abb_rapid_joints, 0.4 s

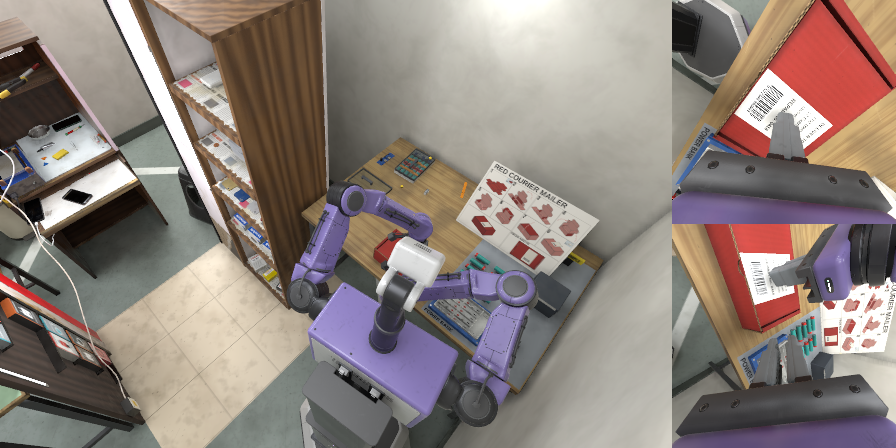R joints 112 1 69 123 22 117 6, 395 27 296, 74 -14 -65, 64 -13 76, 13. L joints 128 10 33 98 -30 -55 -7, 500 96 228, 0 0 -100, 95 33 0, 0. Torso joints 794. Base. Camera -243 -63 1442, 48 33 -82, 56 -83 0
T_ROB_R: MoveAbsJ [111.6,1.2,69.4,123.3,21.8,117.1,5.6], vmax, fine, tool0;
T_ROB_R: g_MoveTo 13.2;
T_ROB_L: MoveAbsJ [128.1,10.0,33.2,97.6,-30.2,-55.2,-7.3], vmax, fine, tool0;
T_ROB_L: g_MoveTo 0.0;
Set_torso [793.5];
Set_base [0.0,0.0,0.0];

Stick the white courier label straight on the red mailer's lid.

T_ROB_R: MoveAbsJ [112.6,9.1,68.4,129.3,20.0,116.6,4.2], vmax, fine, tool0;
T_ROB_L: MoveAbsJ [131.8,10.8,31.7,105.4,-32.7,-50.7,-5.3], vmax, fine, tool0;
T_ROB_L: g_MoveTo 0.1;
Set_torso [794.3];
